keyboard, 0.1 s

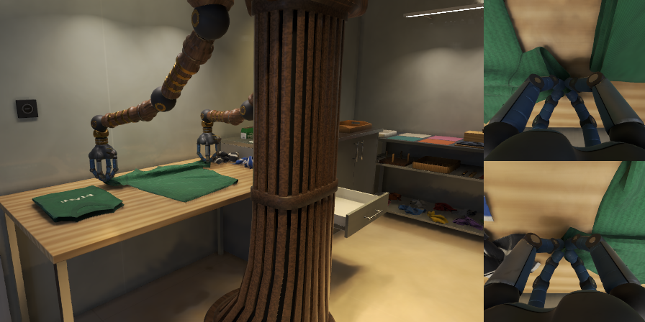R -214 476 2113, 0 100 0, -100 0 -2, 8, tips 0 -14 174, 13 0 173, 0 14 173, -12 0 173. L -691 471 1666, 1 100 0, 1 0 -100, 5, tips 0 13 174, 9 -1 172, 2 -12 173, -13 1 173. Base. Camera 1319, 0 22 98, 100 0 0

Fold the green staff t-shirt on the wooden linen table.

R> x8 L> a1 x5
